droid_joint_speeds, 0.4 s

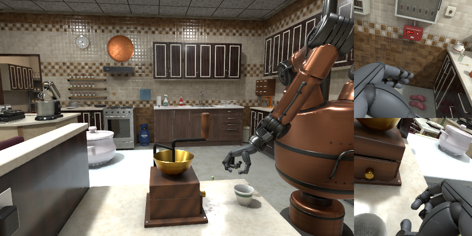R joints 11 68 -46 132 29 -42 89, 215 -498 986, 36 -29 -89, -60 -80 1, 10, tips 15 23 91, 14 56 91, 5 36 62, -9 34 55. L joints -16 5 -6 141 -6 -20 55, 447 55 1347, 32 -78 -54, -90 -43 9, 81, tips 13 10 103, 18 -89 104, 3 -89 105, -11 -90 102. Torso joints 358. Camera 850 -760 1264, -99 10 -13, 10 99 0

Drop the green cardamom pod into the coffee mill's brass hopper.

[0.34, 0.34, 0.04, 0.21, -0.58, -0.96, 0.12, 0.87, 0.000, 0.000, 0.000, 0.000, 0.000, 0.000, 0.000, 0.000, 0.000, 0.000, 0.000, 0.000, 0.01, 0.00, 0.00, 0.00, -0.01, 0.00, 0.01, 0.00, 0.000, 0.000, 0.000, 0.000, 0.000, 0.000, 0.000, 0.000, 0.000, 0.000, 0.000, 0.000, 0.000]
